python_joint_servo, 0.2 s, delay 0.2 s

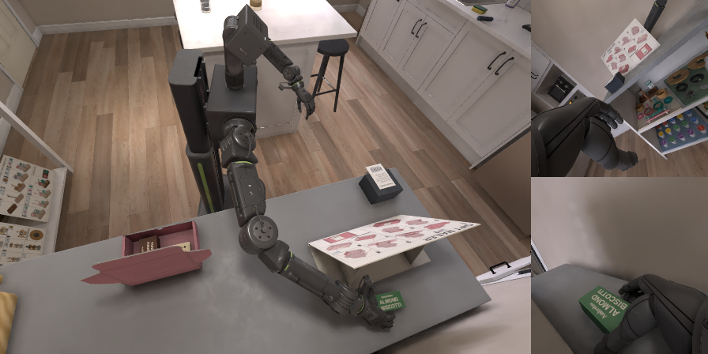R joints 58 80 -75 57 126 -19 25, 553 -661 848, 62 39 -68, 53 -85 0, 79, tips 13 -7 104, 18 85 105, 3 85 106, -11 85 102, -23 84 88. L joints 46 93 -66 137 98 -20 -25, 380 205 867, 21 -27 -94, -54 77 -34, 47, tips 13 -10 105, 18 -69 105, 3 -69 105, -10 -70 102, -23 -71 92. Torso joints 618. Base. Camera 121 -736 1689, 6 55 -84, 100 -1 7
right.servo_j([1.019, 1.400, -1.317, 0.987, 2.197, -0.336, 0.439])
right.gripper.move(0.079)
right.move_thumb(0.013, -0.007, 0.104)
right.move_index(0.018, 0.085, 0.105)
right.move_middle(0.003, 0.085, 0.106)
right.move_ring(-0.011, 0.085, 0.102)
right.move_little(-0.023, 0.084, 0.088)
left.servo_j([0.809, 1.624, -1.144, 2.394, 1.710, -0.348, -0.438])
left.gripper.move(0.047)
left.move_thumb(0.013, -0.010, 0.105)
left.move_index(0.018, -0.069, 0.105)
left.move_middle(0.003, -0.069, 0.105)
left.move_ring(-0.010, -0.070, 0.102)
left.move_little(-0.023, -0.071, 0.092)
torso.move(0.618)
base.move(0.000, 0.000, 0.000)

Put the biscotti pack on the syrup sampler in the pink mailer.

right.servo_j([1.019, 1.399, -1.317, 0.986, 2.198, -0.334, 0.439])
right.gripper.move(0.059)
right.move_thumb(0.013, 0.006, 0.105)
right.move_index(0.018, 0.072, 0.105)
right.move_middle(0.003, 0.074, 0.106)
right.move_ring(-0.011, 0.074, 0.102)
right.move_little(-0.023, 0.072, 0.091)
left.servo_j([0.809, 1.624, -1.144, 2.394, 1.710, -0.347, -0.439])
left.move_thumb(0.013, -0.009, 0.105)
left.move_index(0.018, -0.070, 0.105)
left.move_little(-0.023, -0.072, 0.092)
